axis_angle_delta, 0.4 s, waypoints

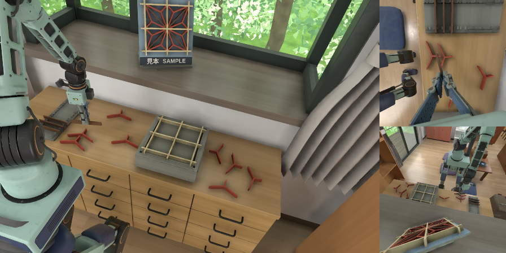R 430 111 131, 1 1 -100, 97 25 1, 5. Base. Camera -269 -451 934, 71 11 -69, 26 -96 12

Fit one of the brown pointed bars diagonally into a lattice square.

position: 3.8 -14.6 1.4; rotation: -0.08 -0.01 1.00 10.5; gripper: 0.0
base: 0.0 0.0 0.0
